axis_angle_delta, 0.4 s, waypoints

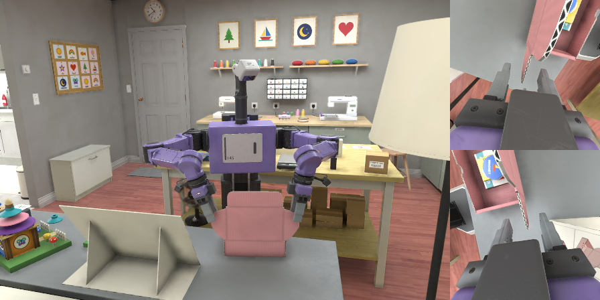R 609 -139 947, 5 34 -94, 99 -14 0, 50. L 635 159 953, 0 -16 -99, -100 2 0, 50. Base. Camera 1699 -87 1465, -97 0 -25, 1 100 -2

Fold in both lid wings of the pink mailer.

right position: -0.1 0.2 -0.5; rotation: 0.28 -0.91 -0.30 0.3; gripper: 1.0
left position: -0.2 -0.2 -0.5; rotation: 0.02 -1.00 0.01 0.2; gripper: 1.0
base: 0.0 0.0 0.0
